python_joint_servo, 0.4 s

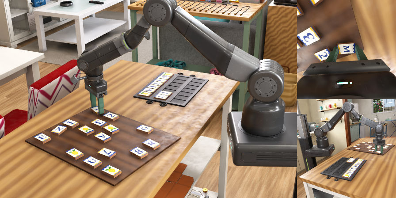R joints 12 65 54 0 61 131, 692 -201 24, -1 0 -100, 60 -80 0, 55. Torso joints 456. Camera 353 1395 834, 7 -90 -43, -100 -7 -2
arm.servo_j([0.208, 1.129, 0.943, -0.003, 1.073, 2.290])
arm.gripper.move(0.055)
torso.move(0.456)

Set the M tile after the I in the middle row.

arm.servo_j([0.211, 1.105, 0.949, -0.001, 1.087, 2.277])
arm.gripper.move(0.042)
